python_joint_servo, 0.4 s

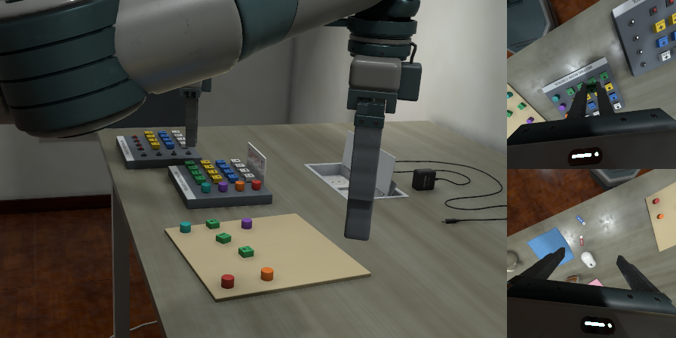R joints 104 44 -87 80 -82 104 -126, 673 -341 283, 0 0 -100, 29 96 0, 128. L joints 79 82 -79 112 89 -91 26, 474 518 111, 0 0 -100, 8 100 0, 21. Torso joints 611. Base. Camera 491 -1001 534, 9 95 -31, 100 -7 5
right.servo_j([1.818, 0.769, -1.525, 1.399, -1.429, 1.810, -2.201])
right.gripper.move(0.128)
left.servo_j([1.382, 1.428, -1.371, 1.957, 1.548, -1.587, 0.447])
left.gripper.move(0.021)
torso.move(0.611)
base.move(0.000, 0.000, 0.000)

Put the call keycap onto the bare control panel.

right.servo_j([1.817, 0.768, -1.526, 1.397, -1.430, 1.809, -2.202])
left.servo_j([1.326, 1.655, -1.362, 1.837, 1.582, -1.530, 0.220])
left.gripper.move(0.000)
